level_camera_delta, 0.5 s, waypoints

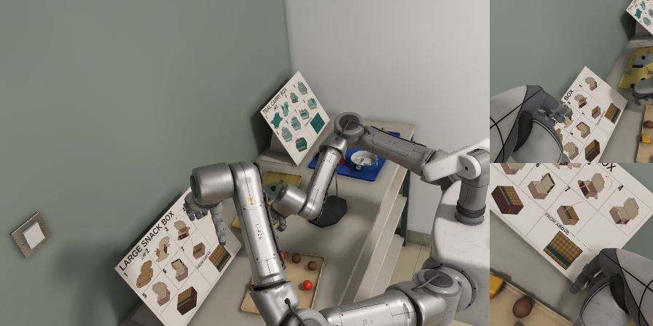R -103 1097 1098, 1 100 0, -93 1 36, 38, tips 12 13 134, 16 88 136, 7 47 80, -10 43 71. L -196 744 829, 0 100 1, 53 0 -85, 104, tips 9 10 133, 25 -112 135, 6 -113 135, -11 -113 131. Base. Camera 1995, -9 56 82, 99 15 0

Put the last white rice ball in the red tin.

R486528316500505500500t500500500i500500500m500500500r500500499 L500500500 B500500500
